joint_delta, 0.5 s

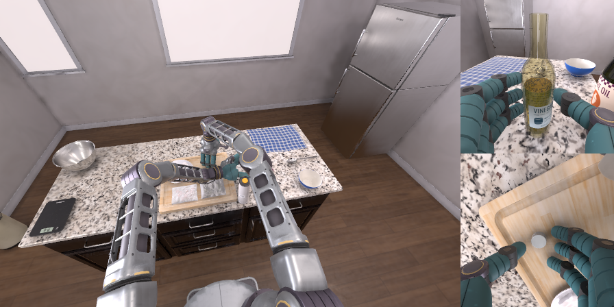R joints 4 85 41 36 -66 70 -130, 958 -50 976, 10 1 -100, -91 40 -8, 59, tips 0 -38 232, 37 40 233, 0 49 234, -37 34 234. L joints 5 83 14 74 81 45 -67, 813 -313 1030, 22 -96 -17, -97 -23 0, 60, tips 0 46 232, 37 -41 235, 0 -42 234, -37 -41 234. Torso joints 269. Camera 60 -16 1972, 68 -13 -72, -19 -98 0

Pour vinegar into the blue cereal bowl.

R503500500507499495504497t500500500i500505503m500497501r500501500 L500500500500500500500485t500480495i500512497m500512497r500511498
